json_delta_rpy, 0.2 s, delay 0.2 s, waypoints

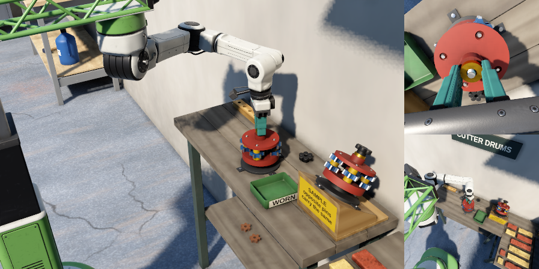R 725 -106 142, 0 0 -100, 35 94 0, 32. Base. Camera -23 -1310 990, 34 78 -52, 90 -44 -7

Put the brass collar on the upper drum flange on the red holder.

{"arm": {"position": {"x": 0.1, "y": 0.1, "z": -5.7}, "rotation": {"roll": 0.3, "pitch": -0.1, "yaw": 0.8}, "grip": 0.45}, "base": {"forward": 0.4, "left": 0.2, "turn_left": 0.0}}
